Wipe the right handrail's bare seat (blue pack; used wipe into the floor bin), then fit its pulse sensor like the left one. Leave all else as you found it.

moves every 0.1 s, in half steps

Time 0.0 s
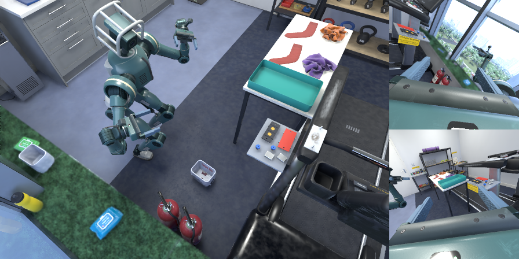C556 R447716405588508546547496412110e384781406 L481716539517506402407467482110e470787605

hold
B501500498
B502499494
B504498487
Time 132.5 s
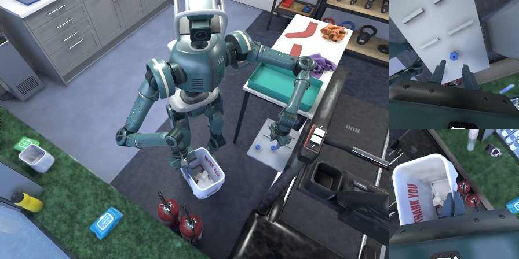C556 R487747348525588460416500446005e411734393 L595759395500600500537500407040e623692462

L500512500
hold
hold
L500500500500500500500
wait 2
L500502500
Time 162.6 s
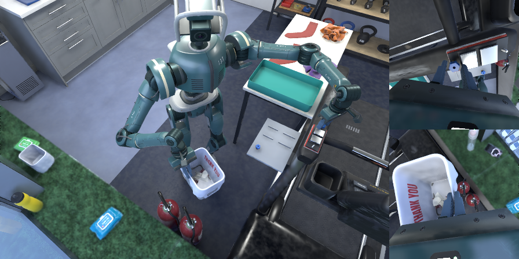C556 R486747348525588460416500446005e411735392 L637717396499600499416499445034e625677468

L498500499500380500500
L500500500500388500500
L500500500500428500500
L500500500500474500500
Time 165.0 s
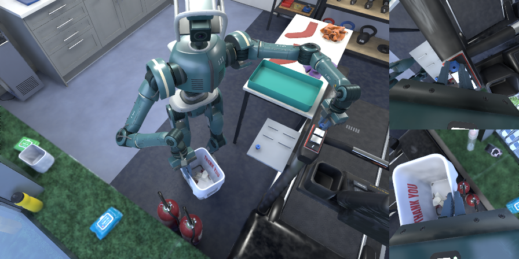C556 R486747348525588460416500446005e411735392 L637717396499600498513499401022e625677469

L500500500502614501500
L500500500502614501500
L500500500502614501500e498494499
L500500500502614501500
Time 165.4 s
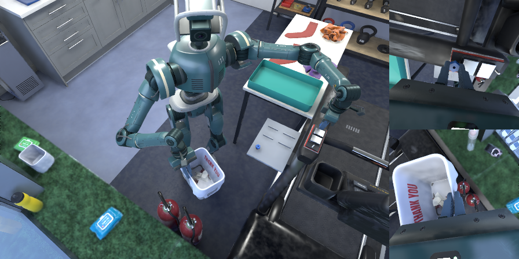C556 R486747348525588460416500446005e411735392 L637718396499600499435498424022e625677469

L500500500502614501500
L500500500502612501500
L500500500502612501500
L500500500502614501500
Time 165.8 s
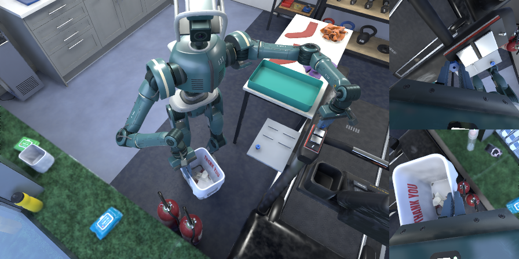C556 R486747348525588460416500446005e411735392 L637718396499600499400499495022e625677469

L498500499502614501500
L498500499502614501500
L498500499502614501500
L498500499502614501500
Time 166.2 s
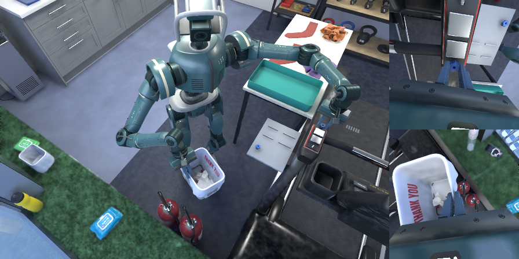C556 R487747348525588460416500446005e411735392 L637718396499600498429501571022e625678469

L498500499502612501500
L498500499502614501500
L498500499502612501500
L497500501502598501500e499494502
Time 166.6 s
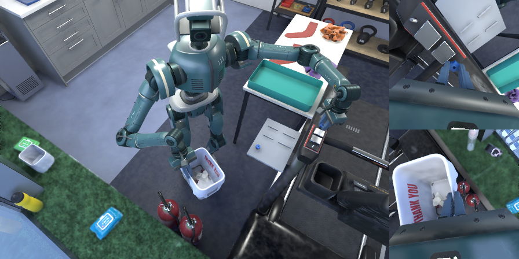C556 R487747348525588460416500446005e411735392 L638718396499600498501502600022e625679469

L497500501502584501500
L497500501502578501500
L497500501502572501500
L497500501500548500500
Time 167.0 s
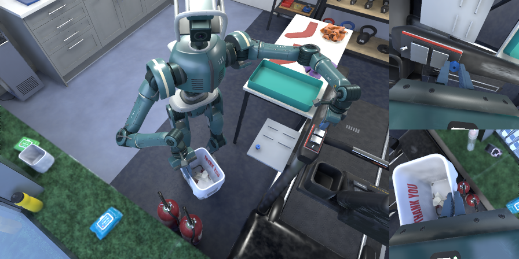C556 R487747348525588460416500446005e411735392 L637718396499600499548501588022e625678468

hold
hold
L497500501502506501516
hold
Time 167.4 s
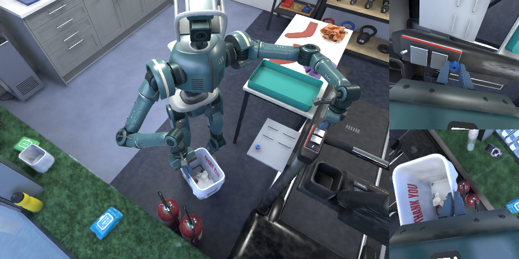C556 R487747348525588460416500446005e411735392 L637718396499600499552501586027e625678468

hold
L502500501
hold
hold
hold
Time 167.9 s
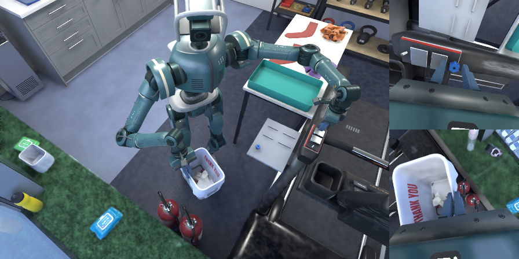C556 R486747348525588460416500446005e411735392 L637718396499600499553501585038e625678468

L500488500
L497478501500496500503
L484474504498478499500
L464478509500458500500
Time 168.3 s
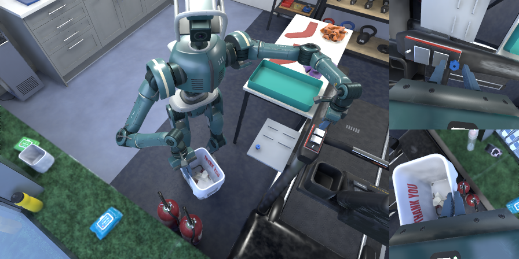C556 R486747348525588460416500446005e411735392 L636714396499600499547502588041e625677468

L445488513500432500500
L427500516500412500500
L419510519500402500500
L416514519500396500500e505500519
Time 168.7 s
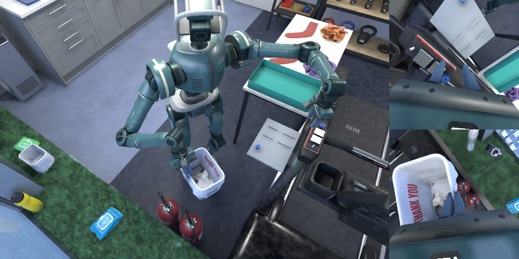C556 R486747348525588460416500446005e411735392 L621713400499600499490501600041e626677472

L416514519500396500500e502492515
L417512522499396502500e501494510
L415514521499396502500
L416514519500396500500
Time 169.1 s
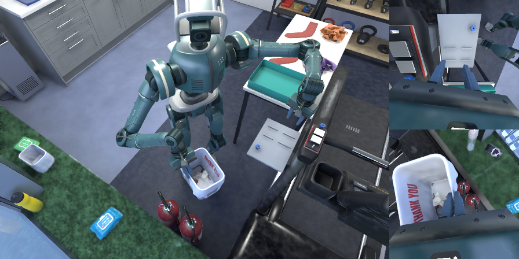C556 R486747348525588460416500446005e411735392 L604717404499600499425500566041e627676474

L417514517500396500500
L420518517499396502500
L429528509499396502500
L442542500501394503500e492502471
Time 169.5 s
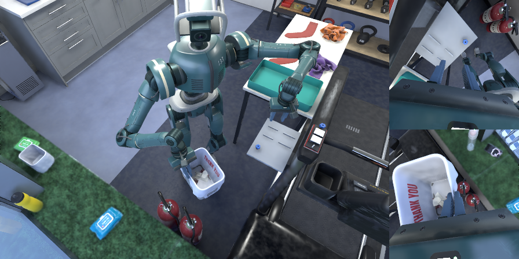C556 R486747348525588460416500446005e411735392 L587721407499600499400499496041e626676471

L457558486499396502500e491506469
L468572476500396500500e490512463
L473578472500396500500
L475580471499394502500
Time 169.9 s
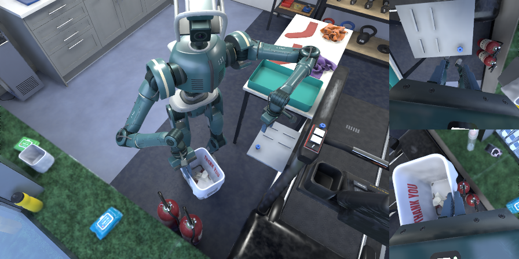C556 R486747348525588460416500446005e411735392 L579735403499600499430499428041e623679463

L476580474499394502500
L480578476499398502500
L486578485500402500500
L492574490500408500500e492532483
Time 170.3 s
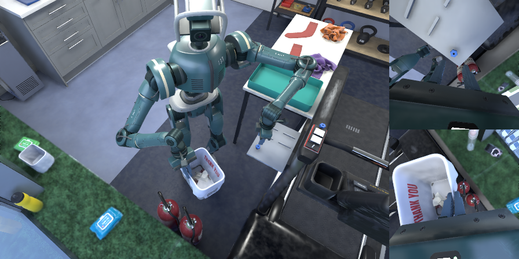C556 R486747348525588460416500446005e411735392 L575752397499600499498499400041e621687456

L497556498500430500500e493524489
L498536499499454502500e498514496
L500518500499476502500e500506500
Le500502500
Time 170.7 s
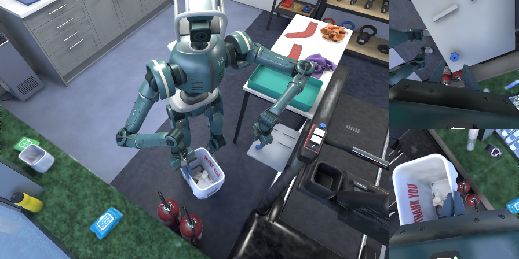C556 R486747348525588460416500446005e411735392 L574761397498600499535500406041e620690455

hold
L499500502
hold
hold
hold
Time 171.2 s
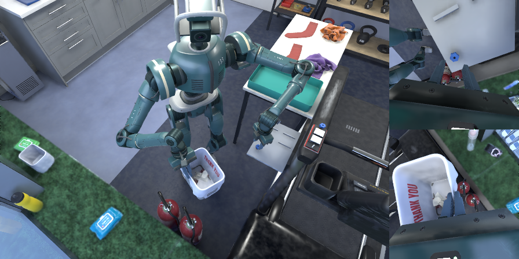C556 R486747348525588460416500446005e411735392 L574761397498600499536499407041e620690455

L504512505500500500497
L508524507
L508534507500502500500
L507534504
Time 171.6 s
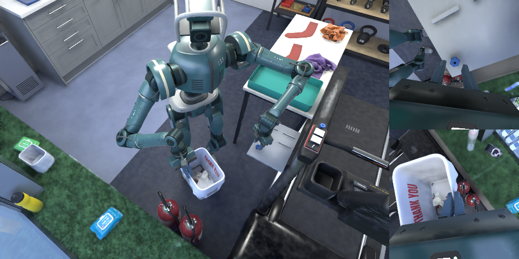C556 R486747348525588460416500446005e411735392 L576766398498600499535500406038e620692456

L502528504
L502518501
L500510500
hold
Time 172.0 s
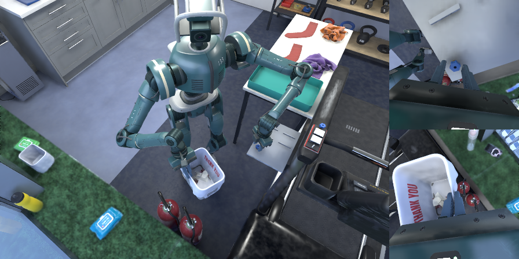C556 R486747348525588460416500446005e411735392 L576770398498600499535499406038e620694456

hold
hold
L500498500500500500462
hold
hold
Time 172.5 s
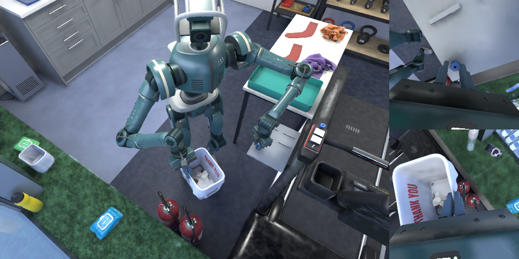C556 R486747348525588460416500446005e411735392 L576770398498600499535499406023e620694456

hold
hold
hold
L500494500
L500484500
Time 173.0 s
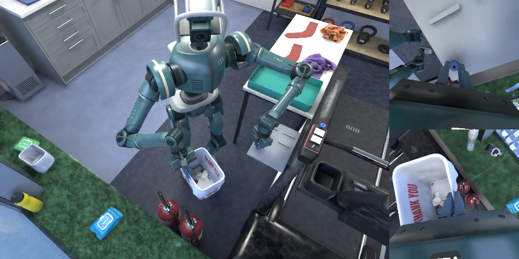C556 R486747348525588460416500446005e411735392 L576769398498600499535499406022e620694456

L502464501500498500500
L502438501500492500500
L502416501500484500500
L503402502501478498500
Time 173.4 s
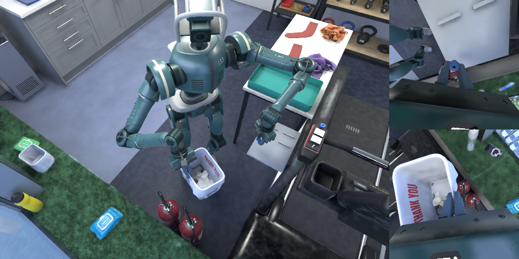C556 R486747348525588460416500446005e411735392 L576755399498600499542499409022e622689458

L502396504501474498500
L502392501500470500500e500444507
L502392501502468501500
L504390500502468501500
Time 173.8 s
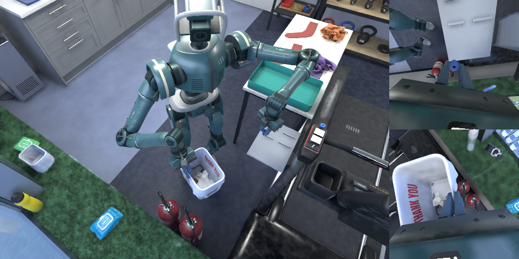C556 R486747348525588460416500446005e411735392 L576731399499600499561500421022e622678460

L513404494500470500500
L530420481500470500500e491444506
L550442467500470500500e486440503
L571458449500468500500
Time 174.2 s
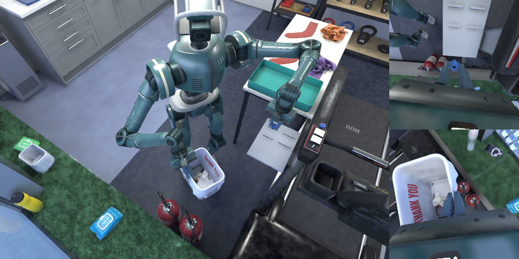C556 R486747348525588460416500446005e411735392 L584716394498600499577500436022e620667461

L583472440501470498500
L585480437501470498500
L587484438500470500500
L589486437498470499500
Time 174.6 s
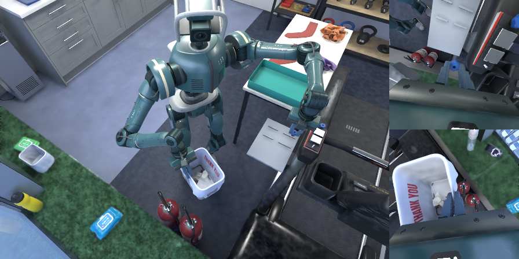C556 R486747348525588460416500447005e411735392 L602711381497600499589502455022e617666455

L587494441499470497500
L584502443499472497500
L570508451501476498500
L549510466499484497500
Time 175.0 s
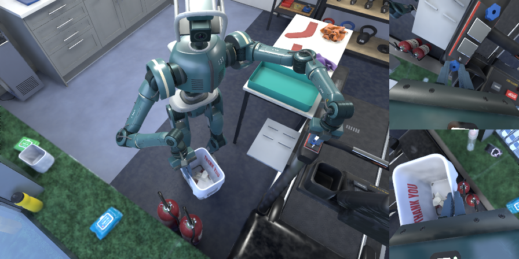C556 R486747348525588460416500447005e411735392 L618711370498600499596502473022e610667445

L530508481499490497500
hold
hold
hold
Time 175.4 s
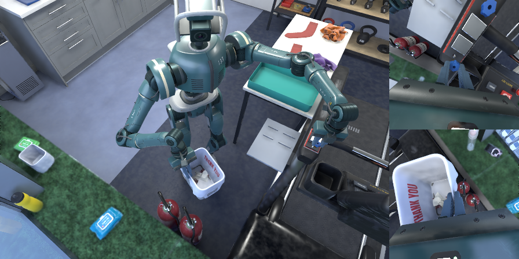C556 R486747348525588460416500446005e411735392 L621712368499600499597501476022e608668442

hold
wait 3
L500502507
L502504513500502500500
L502508513500514500500
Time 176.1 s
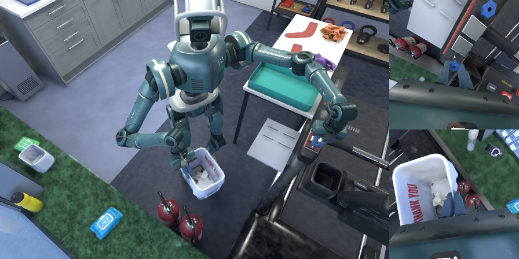C556 R486747348525588460416500446005e411735392 L621712370499600499597501475022e609668443

L501512510499528502500
L499518506499544502500
L501518503500552500500
L500518500500540500500
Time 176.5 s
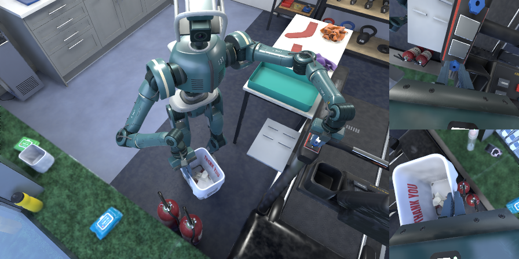C556 R486747348525588460416500446005e411735392 L621715371499600499586500449022e611670445

L500514500500520500500
L500508500
hold
hold
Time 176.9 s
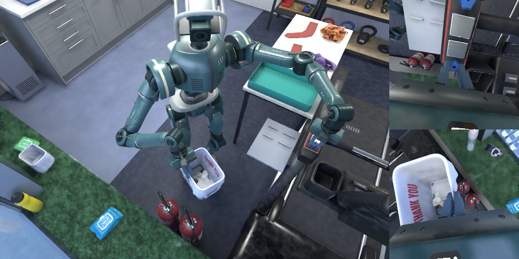C556 R486747348525588460416500446005e411735392 L621716371498600498581500441022e612671445

L500506500501544498500
L499506502500590500500
L499504502500610500500
L499504502500612500500
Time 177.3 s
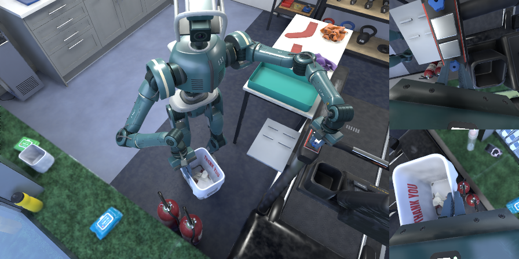C556 R486747348525588460416500446005e411735392 L621716371499600499542499409022e612671445

L500504500500610500500
L502504501500610500500
L502504501500612500500
L502504501500612500500
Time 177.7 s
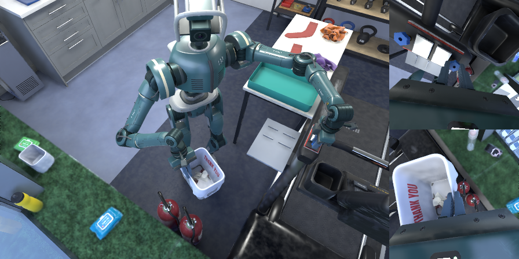C556 R486747348525588460416500446005e411735392 L621716372499600499462498407022e612672446

L502504501500610500500
L502504501500610500500
L502504501500612500500
L501504498500610500500
